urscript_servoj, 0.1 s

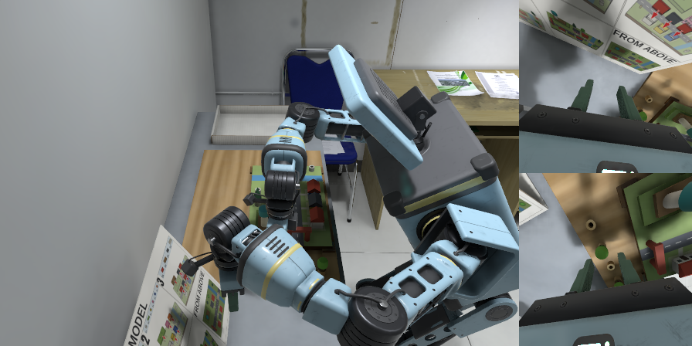R joints 134 -5 -92 79 -78 90 -86, 461 108 111, 0 -1 -100, -17 -98 1, 44. L joints 139 48 -94 86 101 -99 49, 567 313 162, 0 0 -100, 18 -98 0, 43. Torso joints 334. Base. Camera 481 906 952, 3 -80 -60, -100 -3 -1
servoj([2.3425, -0.0866, -1.6009, 1.3788, -1.3571, 1.5707, -1.5049]) # right
rq_move(154) # right
servoj([2.4234, 0.8341, -1.6392, 1.5008, 1.7559, -1.7319, 0.8517]) # left
rq_move(154) # left
set_torso([0.334])
set_base([0.000, 0.000, 0.0000])

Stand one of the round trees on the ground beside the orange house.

servoj([2.3263, -0.1093, -1.6114, 1.3619, -1.3731, 1.5524, -1.5018]) # right
set_base([0.000, 0.000, -0.0001])
